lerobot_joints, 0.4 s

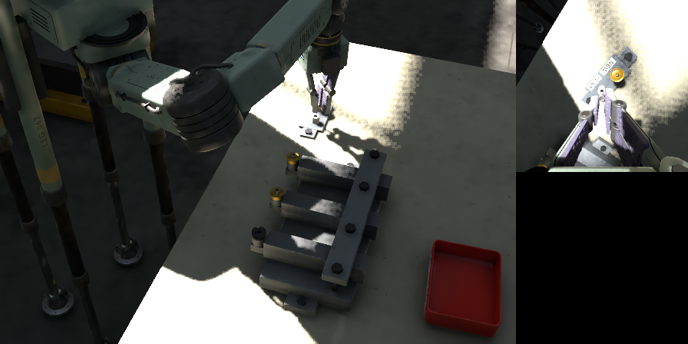R joints 18 111 -75 121 -65 91 -49, 487 284 63, 0 0 -100, 42 91 0, 8. Torso joints 583. Base. Camera 1134 -553 895, -50 51 -70, 72 70 0
{"j1.pos": 18.1, "j2.pos": 110.7, "j3.pos": -75.5, "j4.pos": 120.8, "j5.pos": -64.9, "j6.pos": 91.1, "j7.pos": -49.4, "grip.pos": 7, "t1.pos": 582.8, "forward.pos": 0.0, "left.pos": 0.0, "turn_left.pos": 0.0}

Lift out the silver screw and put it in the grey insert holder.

{"j1.pos": 18.1, "j2.pos": 110.5, "j3.pos": -75.8, "j4.pos": 121.0, "j5.pos": -65.2, "j6.pos": 90.9, "j7.pos": -49.4, "grip.pos": 0, "t1.pos": 582.8, "forward.pos": -0.2, "left.pos": 0.0, "turn_left.pos": 0.0}
